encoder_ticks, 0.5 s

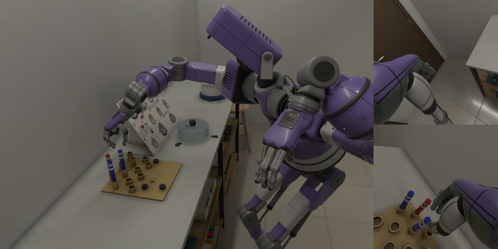R joints -46 140 78 87 69 -66 60, 655 -181 172, -1 0 -100, 99 -11 -1, 26, tips 15 26 125, 23 67 125, 7 67 125, -10 40 66. L joints 138 97 -56 129 90 -109 49, 331 400 340, 0 0 -100, -92 -39 0, 96, tips 15 12 123, 21 -106 124, 4 -106 125, -13 -107 122. Torso joints 367. Base. Camera 661 844 731, -25 -86 -45, -95 31 -7
1521,3643,2931,3039,2831,1300,2728,26,15,26,125,23,67,125,7,67,125,-10,40,66,3618,3151,1412,3513,3076,811,2608,96,15,12,123,21,-106,124,4,-106,125,-13,-107,122,367,0,0,2048

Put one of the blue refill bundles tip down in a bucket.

1507,3642,2926,3036,2820,1322,2731,27,15,26,125,23,67,125,7,67,125,-10,40,66,3617,3151,1412,3513,3076,811,2609,96,15,12,123,21,-106,124,4,-106,125,-13,-107,122,367,0,0,2048
